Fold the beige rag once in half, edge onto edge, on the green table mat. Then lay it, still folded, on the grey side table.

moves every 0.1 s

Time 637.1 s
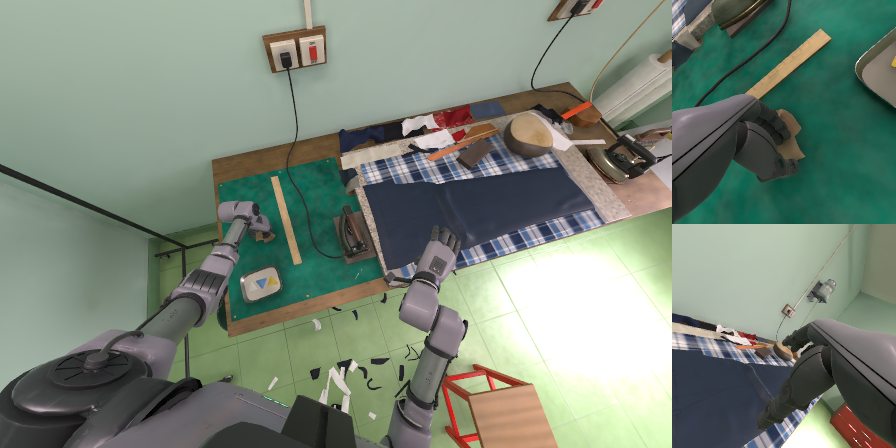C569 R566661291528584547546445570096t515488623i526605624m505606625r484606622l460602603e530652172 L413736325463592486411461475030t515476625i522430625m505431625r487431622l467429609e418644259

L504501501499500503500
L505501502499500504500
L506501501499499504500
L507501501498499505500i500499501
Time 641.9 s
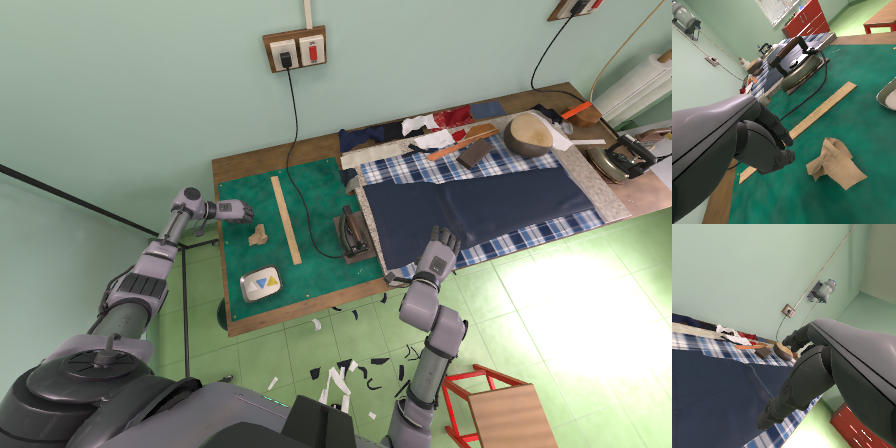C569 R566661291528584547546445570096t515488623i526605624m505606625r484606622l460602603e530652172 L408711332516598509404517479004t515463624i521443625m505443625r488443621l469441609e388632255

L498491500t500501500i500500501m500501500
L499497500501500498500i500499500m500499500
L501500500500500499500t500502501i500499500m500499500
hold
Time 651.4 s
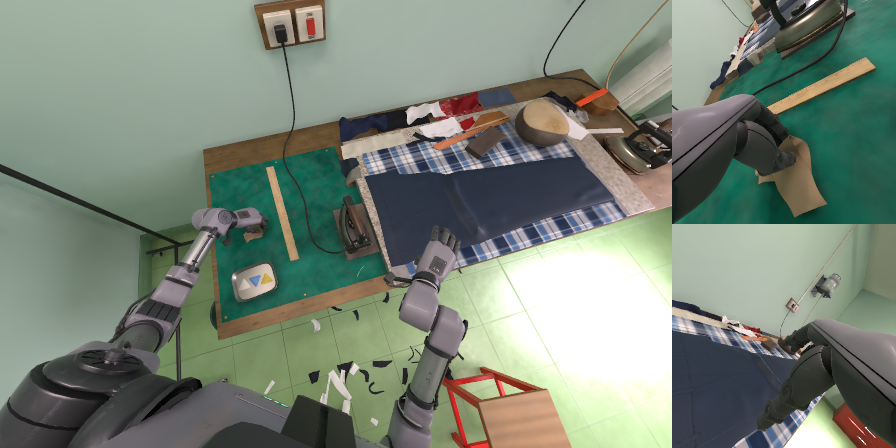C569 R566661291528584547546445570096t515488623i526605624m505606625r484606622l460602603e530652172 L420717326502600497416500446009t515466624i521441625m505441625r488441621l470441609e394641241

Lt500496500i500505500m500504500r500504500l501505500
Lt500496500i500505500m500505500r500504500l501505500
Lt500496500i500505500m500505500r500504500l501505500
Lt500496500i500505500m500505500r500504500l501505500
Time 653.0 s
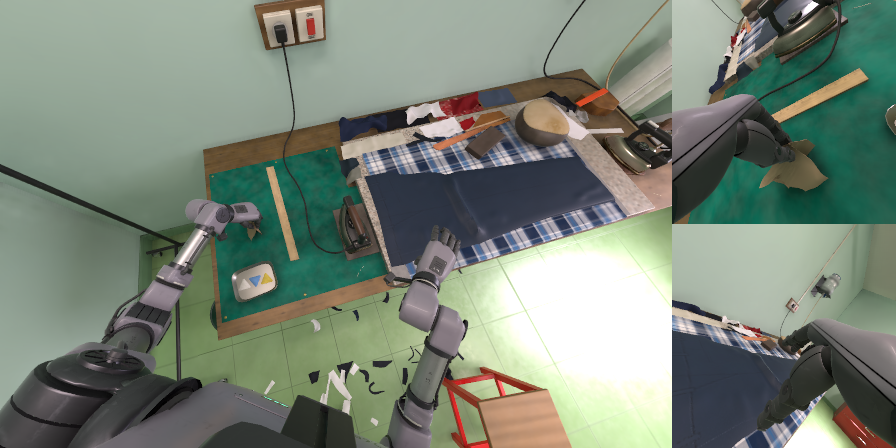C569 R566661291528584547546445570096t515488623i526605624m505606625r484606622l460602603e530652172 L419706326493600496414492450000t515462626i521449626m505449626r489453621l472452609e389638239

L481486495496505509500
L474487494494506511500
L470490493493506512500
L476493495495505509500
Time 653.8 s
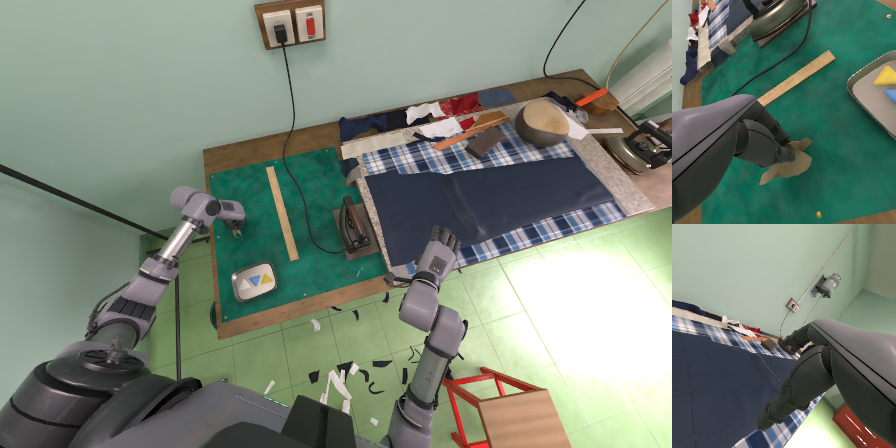C569 R566661291528584547546445570096t515488623i526605624m505606625r484606622l460602603e530652172 L404698322471595488413469462000t515462626i521449626m505449626r489453621l472452609e383633242

hold
hold
hold
hold
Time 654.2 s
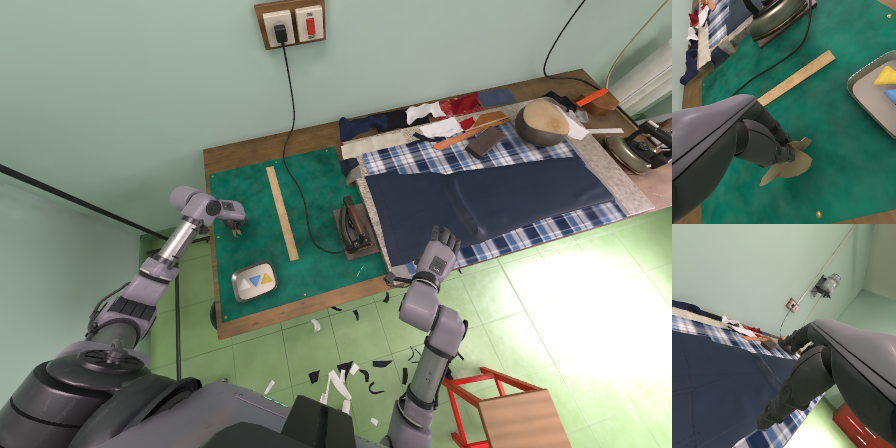C569 R566661291528584547546445570096t515488623i526605624m505606625r484606622l460602603e530652172 L404698322471595488413469462000t515462626i521449626m505449626r489453621l472452609e383633242

hold
hold
hold
hold
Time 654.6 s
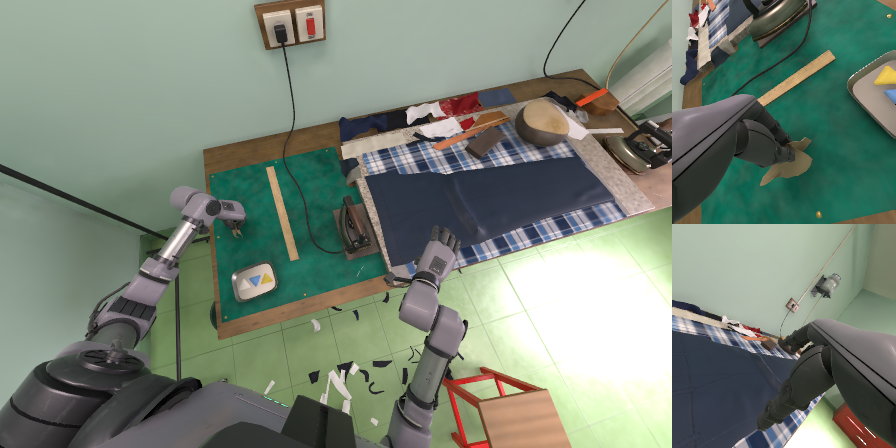C569 R566661291528584547546445570096t515488623i526605624m505606625r484606622l460602603e530652172 L404698322471595488413469462000t515462626i521449626m505449626r489453621l472452609e383633242

L491502496496502508500
L484504492493504517500
L486505492493504519500
L490505493493504517500
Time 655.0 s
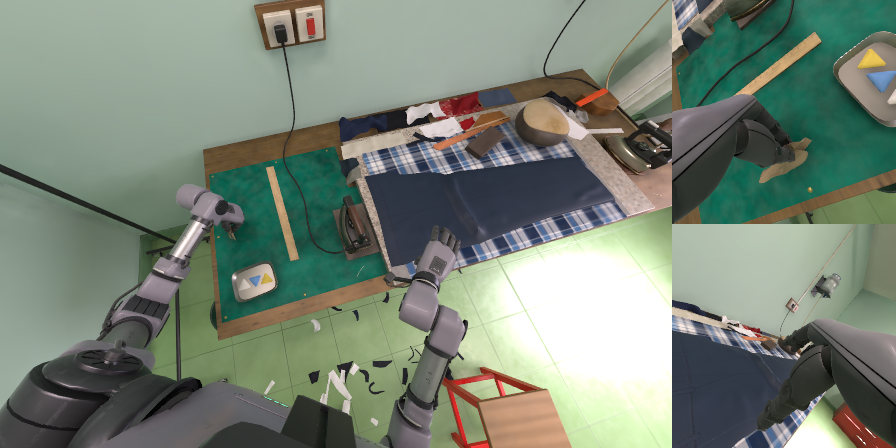C569 R566661291528584547546445570096t515488623i526605624m505606625r484606622l460602603e530652172 L399699319454587482419450468000t515462626i521449626m505449626r489453621l472452609e390638243

L493506495494503515500
L498507498496502512500
L504508501497501509500
L510509503498500506500
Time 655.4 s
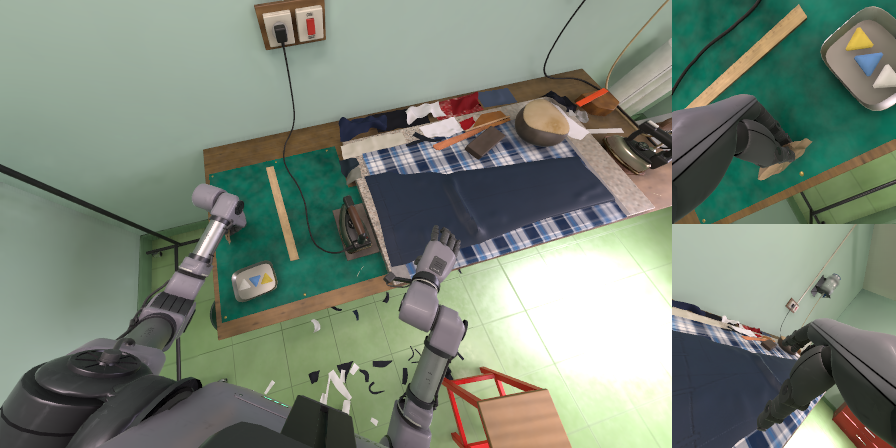C569 R566661291528584547546445570096t515488623i526605624m505606625r484606622l460602603e530652172 L397702318439576478429435475000t515462626i521449626m505449626r489453621l472452609e401643246

L518511506498500505500
L524513508498500504500
L526513509499500503500
L523512509500501502500
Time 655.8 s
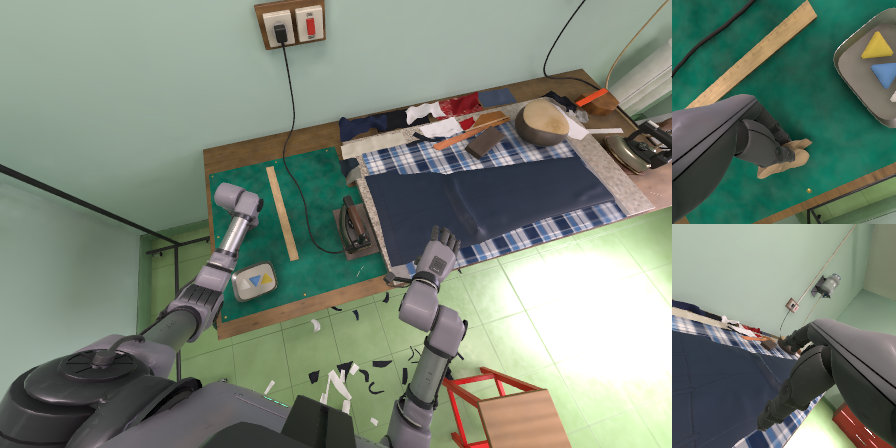C569 R566661291528584547546445570096t515488623i526605624m505606625r484606622l460602603e530652172 L406707321434571476433430476000t515462626i521449626m505449626r489453621l472452609e416647251

L519511507500501501500
L517510506
L517509506
L516509506
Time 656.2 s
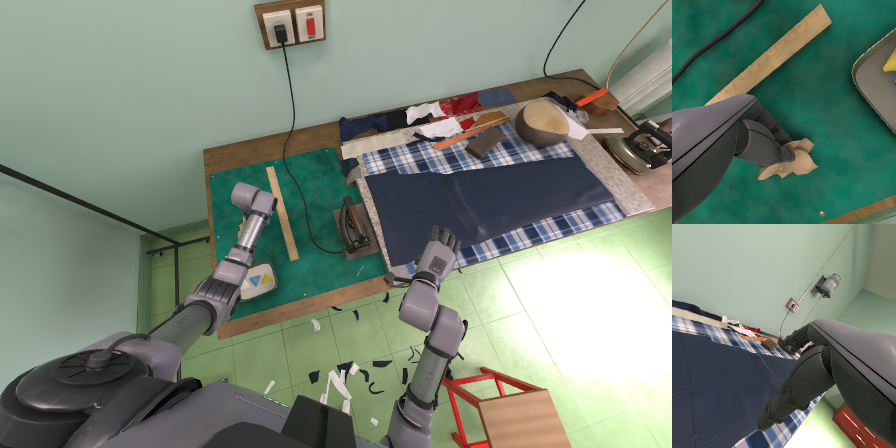C569 R566661291528584547546445570096t515488623i526605624m505606625r484606622l460602603e530652172 L414712324433571476433429477000t515462626i521449626m505449626r489453621l472452609e425647254

L515509505
L515508505
L514507505
L513506505
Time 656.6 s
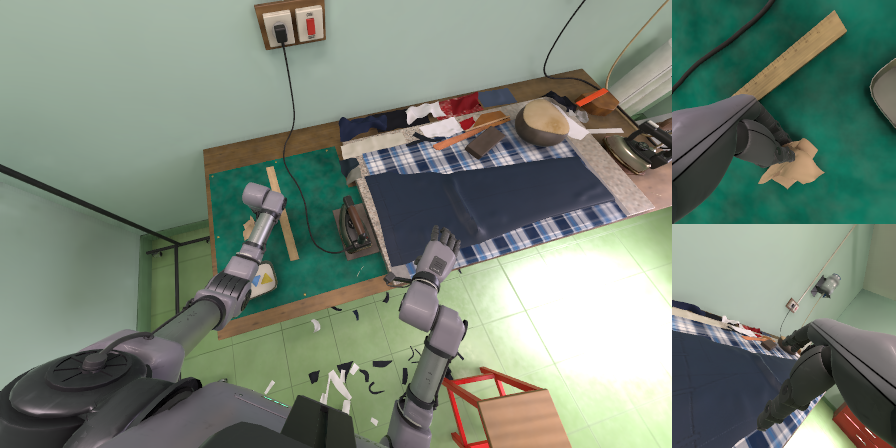C569 R566661291528584547546445570096t515488623i526605624m505606625r484606622l460602603e530652172 L421715326433571476433429477000t515462626i521449626m505449626r489453621l472452609e432646258

L507504503
hold
L500500499
hold
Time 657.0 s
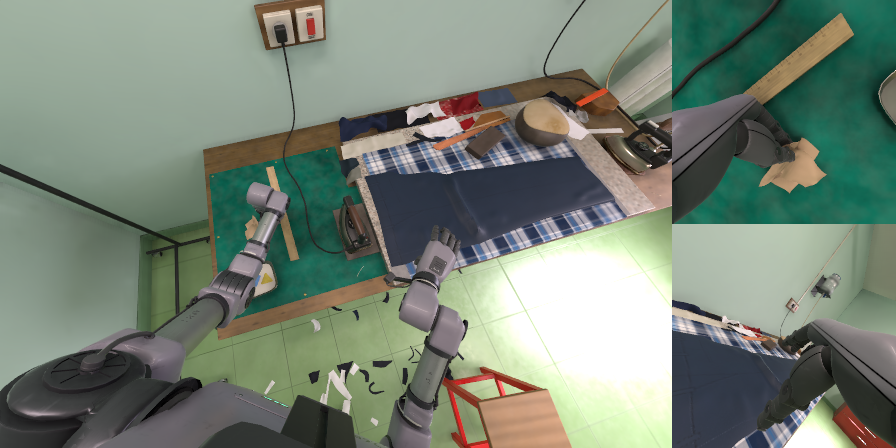C569 R566661291528584547546445570096t515488623i526605624m505606625r484606622l460602603e530652172 L423716327433571476433429477000t515462626i521449626m505449626r489453621l472452609e434646258

Lt501490497m500504498
L501499501t501495498i500501500m500498499r500495501l499495501
Lt500506499i501490501m500489500r499485501l496482502
L502498501t500513499i502483500m500481501r498481500l496479500
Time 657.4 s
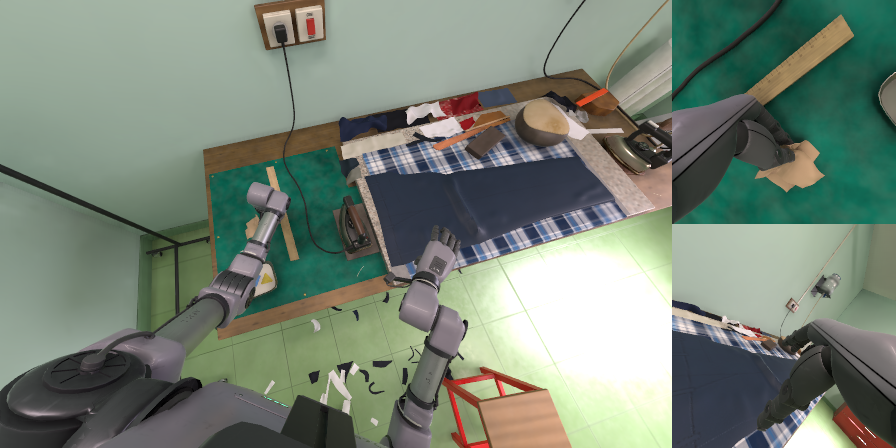C569 R566661291528584547546445570096t515488623i526605624m505606625r484606622l460602603e530652172 L423716327433571477433429477001t515463625i521448626m505446626r489447622l470446611e434646258

L503497501t500514499i502482499m500485500r499487500
L507496502i501488498m500488500r499492499
L511496503t500504500i501495499m500490500r500495500
L512494503m500492500
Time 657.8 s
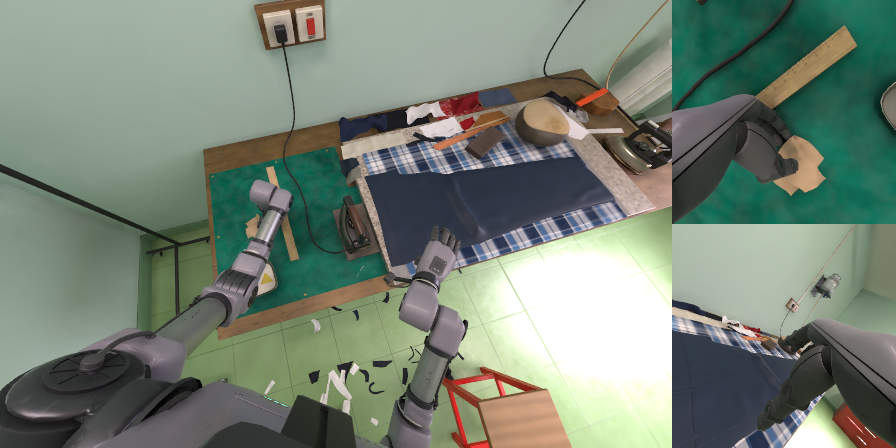C569 R566661291528584547546445570096t515488623i526605624m505606625r484606622l460602603e530652172 L426714328434571477433430477031t515476625i522431626m505430625r487432622l467430610e435646259

L509493503m500494500
L502491505501499497500m500501500
L495490508503498493500m500503500
L485488511505496488500
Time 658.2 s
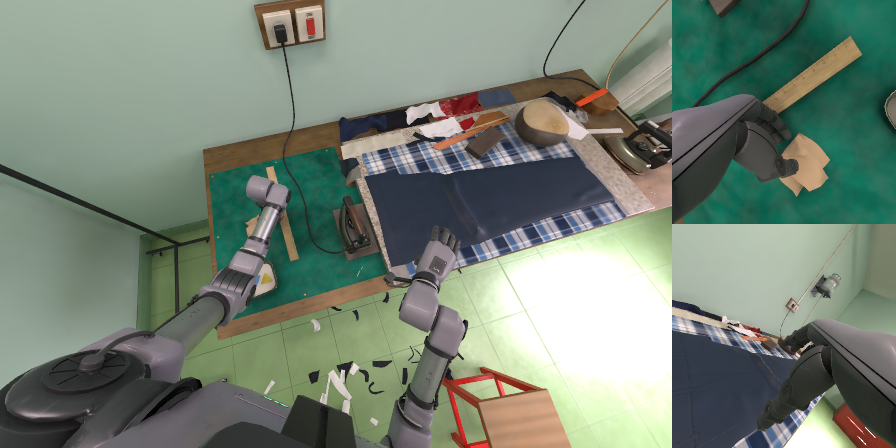C569 R566661291528584547546445570096t515488623i526605624m505606625r484606622l460602603e530652172 L427710331439576478429435473031t515476625i522431626m505429625r487431622l467430610e434645260

L479487513507495483500
L472485516509494478500m500501500
L471485516510494477500
L480489511507496485500
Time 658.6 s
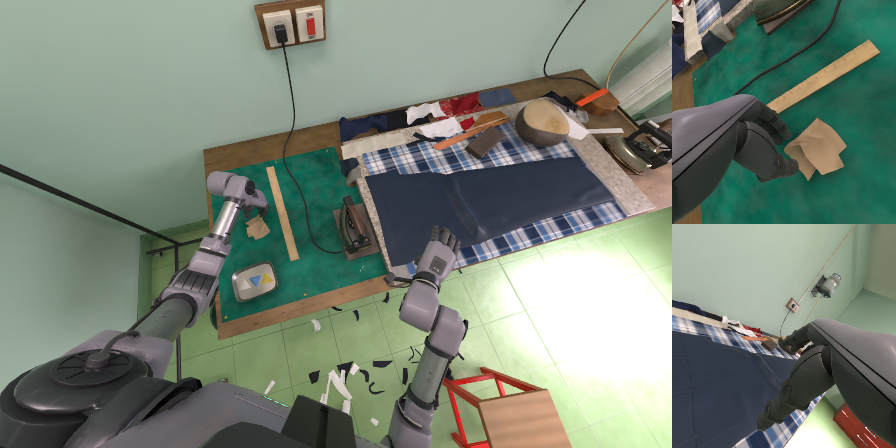C569 R566661291528584547546445570096t515488623i526605624m505606625r484606622l460602603e531652172 L416704338466593485416463460030t515476625i522431626m505431625r487431622l467430610e412642259

hold
L502501500500500498500
hold
L498500500
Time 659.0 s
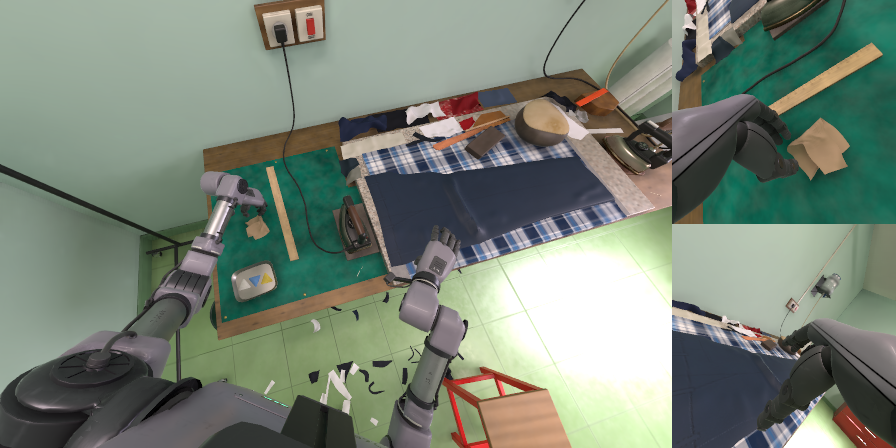C569 R566661291528584547546445570096t515488623i526605624m505606625r484606622l460602603e530652172 L416704338469594485415466460030t515476625i522431626m505431625r487431622l467430610e408641258

hold
hold
L507505493505498491500
L514509486509496483500
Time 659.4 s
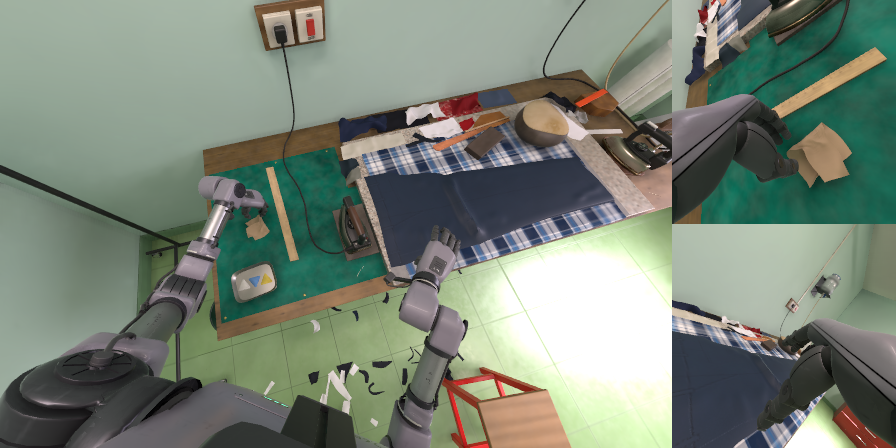C569 R566661291528584547546445570096t515488623i526605624m505606625r484606622l460602603e530652171 L418705337475596488414472458030t515476625i522431626m505431625r487431622l467430610e405642255

L514511483509496482500
L513512487508496484500
L510513492506497489500
L506514495504499493500
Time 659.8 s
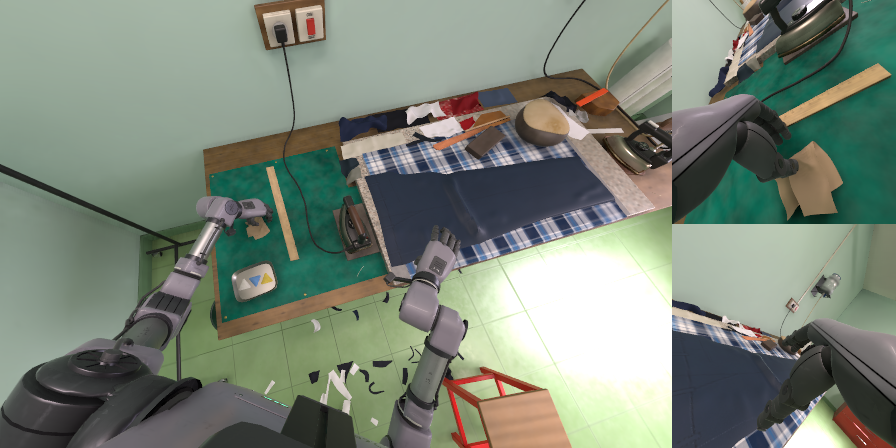C569 R566661291528584547546445570096t515488623i526605624m505606625r484606622l460602603e530652172 L424710332496600498413496451030t515476625i522431626m505431625r487431622l467430610e398642245

L503516497502499496500
L501515500
L500512500
L500508500
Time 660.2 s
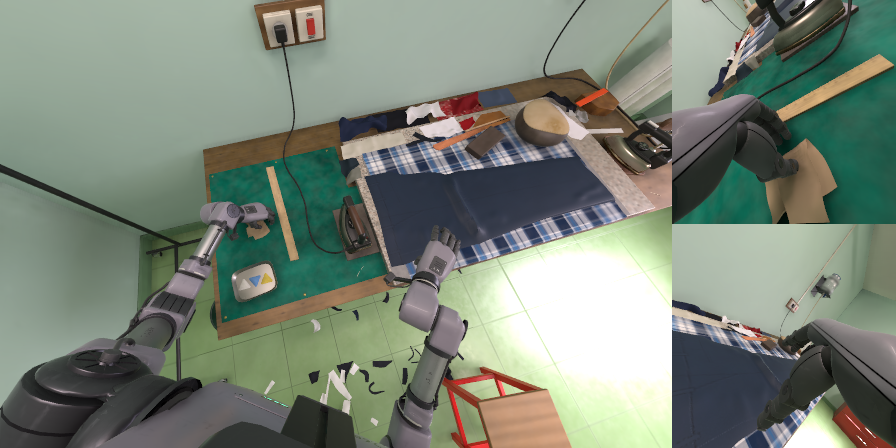C569 R566661291528584547546445570096t515488623i526605624m505606625r484606622l460602603e530652172 L425717331500600500413500450030t515476625i522431626m505431625r487431622l467430610e400643245

L500505500
L500503500
hold
L500502499t500499499
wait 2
L499502499t500498500i500502500m500501500r500502500l500502500
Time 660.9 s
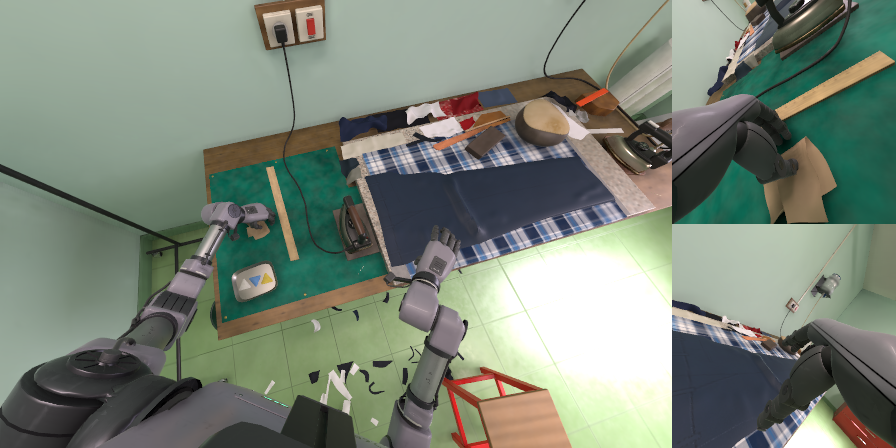C569 R566661291528584547546445570096t515488623i526605624m505606625r484606622l460602603e530652172 L425718332500600500413500450030t515476624i522431626m505431625r487431622l467430610e401643246

L498501498t500496500i499505500m500504500r500505500l501505500
L497501497i499505500m500504500r500505500l501505500
L497501497t500496500i499506500m500505500r500505500l501506500
L497501498t500497500i499506499m500505500r500505500l501506500
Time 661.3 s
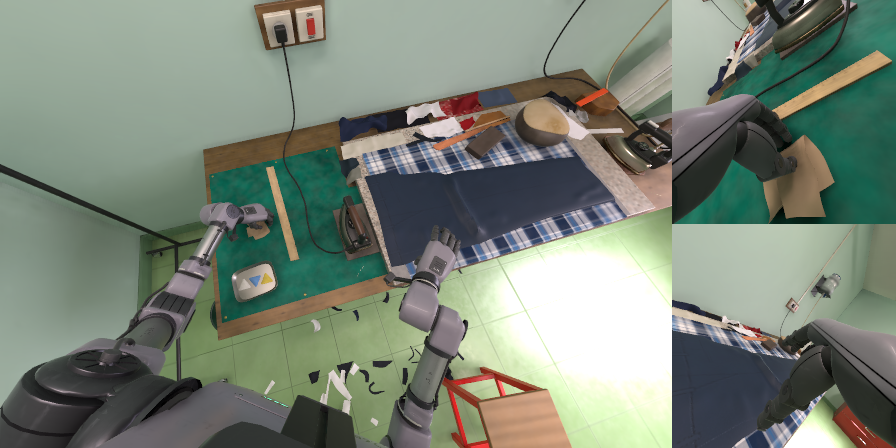C569 R566661291528584547546445570096t515488623i526605624m505606625r484606622l460602603e530652172 L424718331500600500413500450022t515472624i522435626m505434625r488435622l468435610e400643245

L497501498t500497500i499506499m500505500r500505500l501506500
L498501498t500497501i500505500m500505500r500506500l501506500
L499501498m500505500r500506500l501506500
Lt500497500i500504500m500505500r501506500l501506500
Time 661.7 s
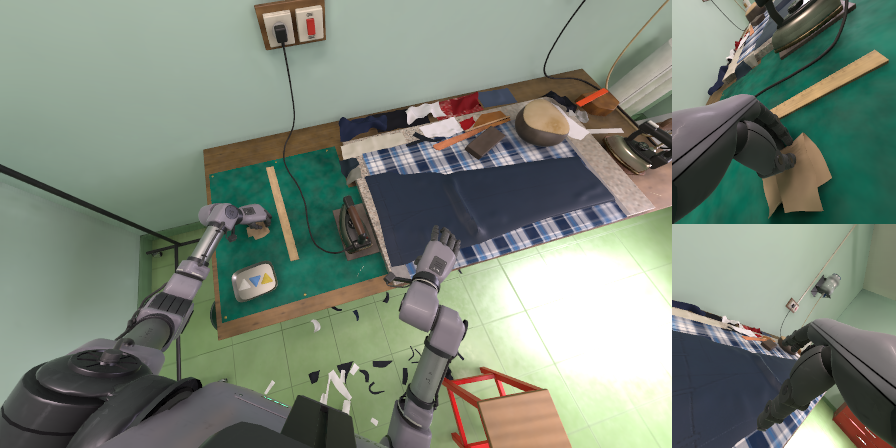C569 R566661291528584547546445570096t515488623i526605624m505606625r484606622l460602603e530652172 L423718330500600500413500450010t515467624i521442625m505441625r488443622l470443610e399642245

L499501499t500496500i500505500m500505500r501506500l501507500
Lt500495500i500505500m500505500r501506500l501507499
Li499505500m500505500r501506500
Lt501493500i499507499m500506500r500505499
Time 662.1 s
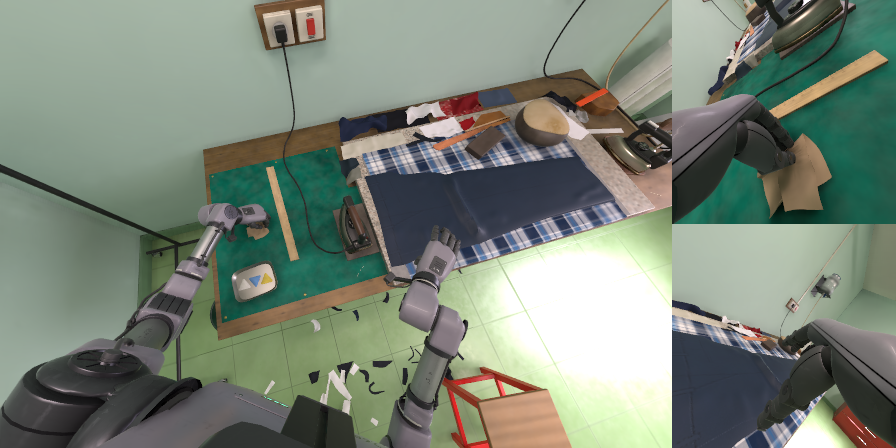C569 R566661291528584547546445570096t515488623i526605624m505606625r484606622l460602603e530652172 L423718330500600500413500450004t514465625i521446626m505446626r489450622l472451609e399642245

L499501499t501492499i499507498m500506499
L497495497t501495499i500504499m500503499
L494487495t501491497i500506498m500504498
L492477495
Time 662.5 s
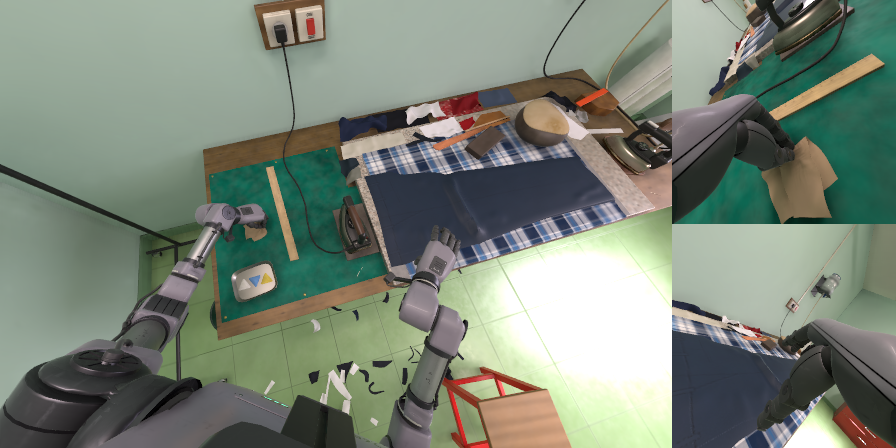C569 R566661291528584547546445570096t515488623i526605624m505606625r484606622l460602603e530652172 L421715329500600500413500450000t515461625i521450625m505450625r489453621l472452609e396641243

L493468496
L500459496
L509452496
L514452496i500501499m500500499r500496500l499496500
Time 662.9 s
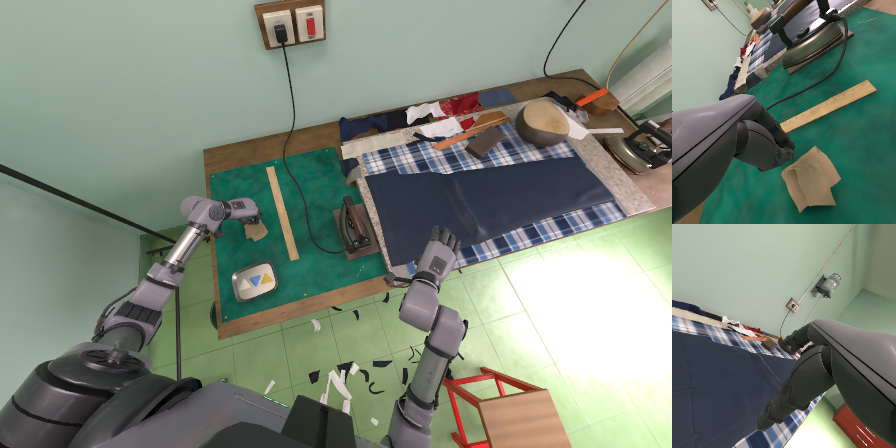C569 R566661291528584547546445570096t515488623i526605624m505606625r484606622l460602603e530652172 L422697328499600500413500450000t514460624i521450625m505451625r489453621l472452609e384635240

L515454495
L515455495499499500500
L516456495499498500500t501495499
L518456496499498500500
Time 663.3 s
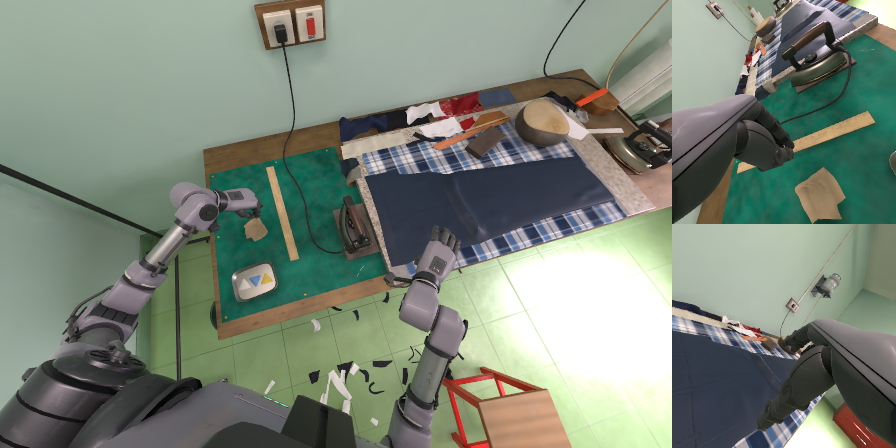C569 R566661291528584547546445570096t515488623i526605624m505606625r484606622l460602603e530652172 L427680326499600500414499449000t515460624i521449625m505450625r489449621l471448609e376628240

L519457496499497500500i500503499m500501500
L520459496499497500500
L521460495499497501500
L522462495499496501500
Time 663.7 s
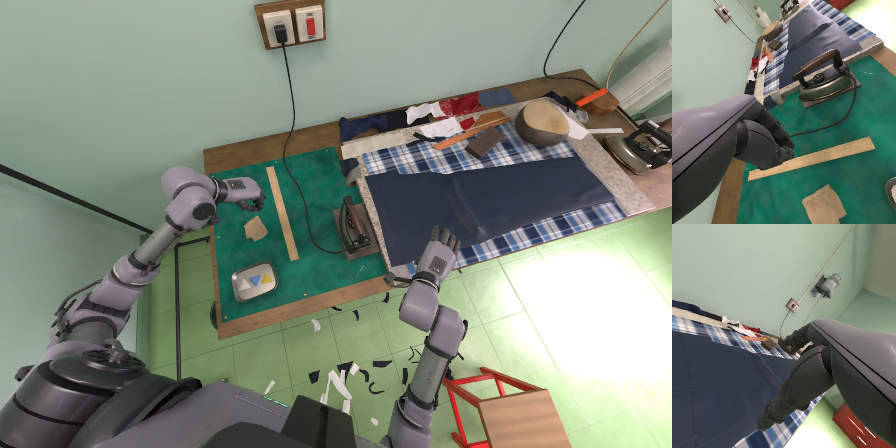C569 R566661291528584547546445570096t515488623i526605624m505606625r484606622l460602603e530652172 L437659323498600499416497445000t515459624i521449625m505450625r489449621l471448609e375626244

L524462495499495501500
L525464495499494501500
L525467495499495502500
L516480497499497501500
